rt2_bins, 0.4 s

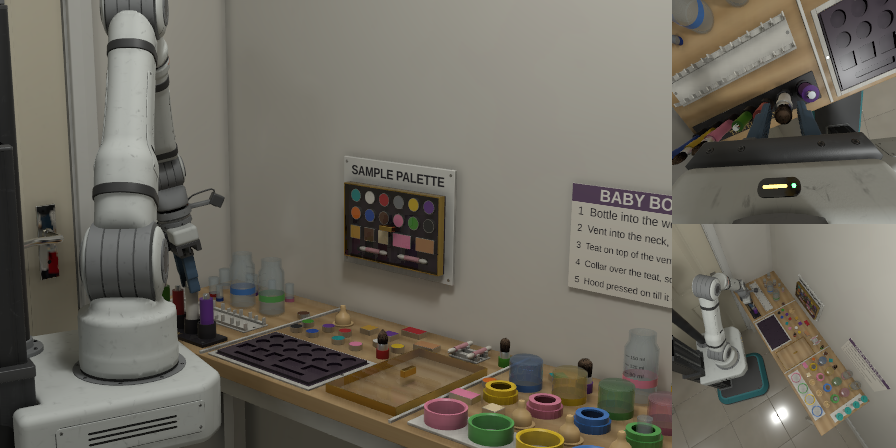R 296 356 106, 20 -1 -98, -6 -100 0, 36. Base. Camera -371 -1378 613, 48 85 -21, 87 -50 0

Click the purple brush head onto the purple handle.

0 128 128 166 128 128 128 170 128 128 128
